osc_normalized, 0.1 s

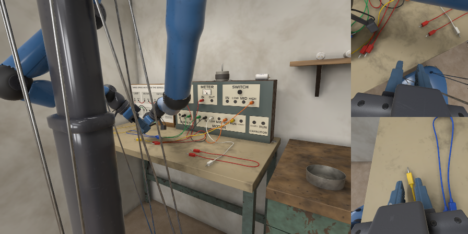R 374 311 58, -13 66 -74, 98 19 0, 24. L 235 133 140, 54 -38 -75, -58 -81 0, 27. Base. Camera -365 -493 373, 78 59 -22, 60 -80 -5

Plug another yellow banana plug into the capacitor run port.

[-0.004, 0.015, -0.016, 0.000, 0.000, 0.014, 0.50, 0.000, 0.000, 0.000, 0.000, 0.000, 0.000, 0.43, 0.000, 0.000, 0.000]
